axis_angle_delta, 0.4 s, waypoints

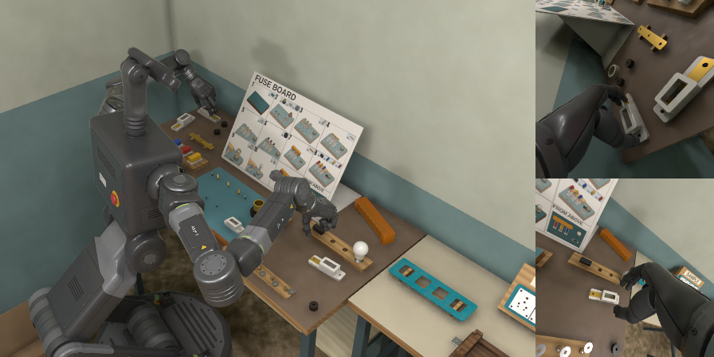R 360 -412 170, 0 0 -100, 100 0 0, 39, tips 15 20 124, 23 74 125, 7 74 125, -10 40 66, -21 39 59. L 508 524 34, 25 4 -97, -19 98 -1, 73, tips 15 -3 125, 24 -90 125, 6 -91 125, -10 -40 66, -21 -39 60. Base. Camera -408 -1318 1272, 44 66 -62, 84 -55 1

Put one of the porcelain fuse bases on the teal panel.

right position: 0.0 0.0 0.0; gripper: 4.0; thumb: 0.0 -0.1 0.0; index: 0.0 0.0 0.0; middle: 0.0 0.0 0.0; ring: 0.0 0.0 0.0; little: 0.0 0.0 0.0
left position: 0.2 0.1 -0.7; rotation: 0.92 -0.23 0.32 0.4; gripper: 5.9; thumb: 0.0 -0.6 0.0; index: 0.0 0.8 0.0; middle: 0.0 0.8 0.0; ring: 0.0 0.0 0.0; little: 0.0 0.0 0.0
base: 0.0 0.0 0.0
